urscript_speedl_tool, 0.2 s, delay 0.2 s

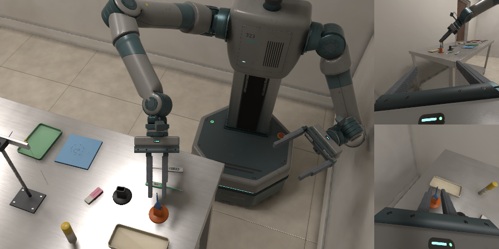R -73 968 557, 1 62 -78, -100 0 -1, 28. L 353 1025 719, -88 7 -46, -46 -6 88, 128. Camera 1081, 1 76 65, 100 -1 0

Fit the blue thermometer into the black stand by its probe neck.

speedl(in_tool([-0.001, -0.001, 0.023, 0.00, 0.04, -0.03]), a=5) # right
rq_move(199) # right
speedl(in_tool([0.001, 0.002, -0.002, 0.00, 0.00, 0.00]), a=5) # left
rq_move(0) # left
